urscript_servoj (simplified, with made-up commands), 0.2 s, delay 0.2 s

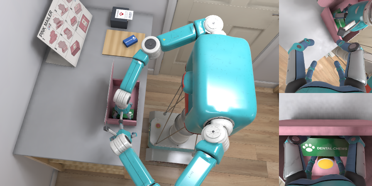R joints 83 -1 -82 55 -96 78 -65, 442 93 872, 0 0 -100, 73 -69 0, 84, tips 0 -52 123, 50 0 123, 0 45 123, -43 0 123. L joints 65 77 -66 114 -75 64 -27, 415 252 989, 1 -40 -92, 29 -88 39, 77, tips 0 45 124, 46 0 124, 0 -45 123, -46 0 123. Torso joints 484. Base. Camera 365 531 2115, 0 -42 -91, -99 -10 5
right: servoj([1.4564, -0.0212, -1.4346, 0.9536, -1.6788, 1.3583, -1.1292])
right: rq_move(86)
right: set_thumb([0.000, -0.052, 0.123])
right: set_index([0.050, 0.000, 0.123])
right: set_middle([0.000, 0.045, 0.123])
right: set_ring([-0.043, 0.000, 0.123])
left: servoj([1.1298, 1.3371, -1.1534, 1.9878, -1.3082, 1.1218, -0.4634])
left: rq_move(99)
left: set_thumb([0.000, 0.045, 0.124])
left: set_index([0.046, 0.000, 0.124])
left: set_middle([0.000, -0.045, 0.123])
left: set_ring([-0.046, 0.000, 0.123])
set_torso([0.484])
set_base([0.000, 0.000, 0.0000])

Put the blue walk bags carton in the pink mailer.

right: rq_move(62)
right: set_thumb([0.000, -0.054, 0.123])
right: set_index([0.053, 0.000, 0.123])
right: set_middle([0.000, 0.054, 0.123])
right: set_ring([-0.054, 0.000, 0.123])
left: rq_move(98)
left: set_thumb([0.000, 0.046, 0.124])
left: set_middle([0.000, -0.046, 0.123])
set_base([0.000, 0.000, 0.0002])
